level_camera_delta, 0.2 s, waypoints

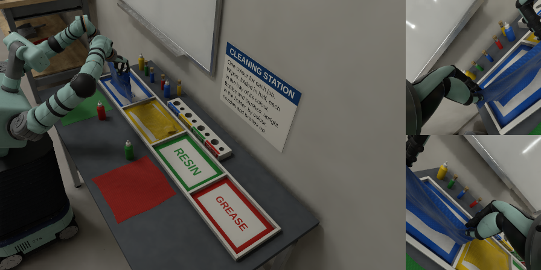R -341 901 1384, -5 100 2, 82 3 57, 2, tips 9 29 105, 18 37 104, 3 49 105. L -435 887 1522, -2 100 -2, -82 -3 -57, 0, tips 13 -26 105, 18 -39 105, 3 -38 106. Base. Camera 1066, 5 68 73, 100 -7 0

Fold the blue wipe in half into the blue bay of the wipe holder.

R492493495502500499498t504503499i500499500m500500500 L493494496501500499501t500495499i500502500m500501499
